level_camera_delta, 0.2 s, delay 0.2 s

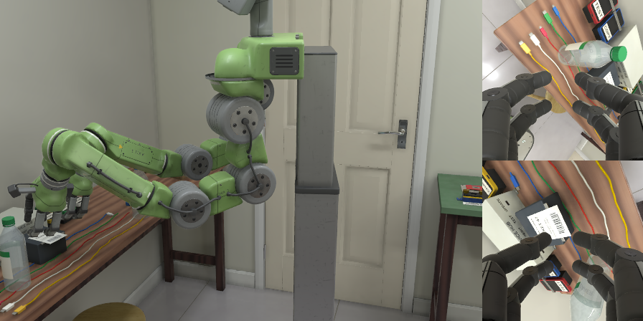R -503 535 1344, -46 86 22, 54 46 -71, 22, tips 18 -19 146, 18 19 147, -18 19 147, -18 -19 147. L -489 476 1112, -47 82 33, -42 -54 73, 24, tips 18 20 146, 18 -20 146, -18 -20 146, -18 20 146. Base. Camera 704, 0 28 96, 100 1 0

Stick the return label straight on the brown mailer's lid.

R500508500507497506501t500500500i500500500m500500500r500500500 L500500499500500500499t500501500i500500500m500500500r500500500 B500500500
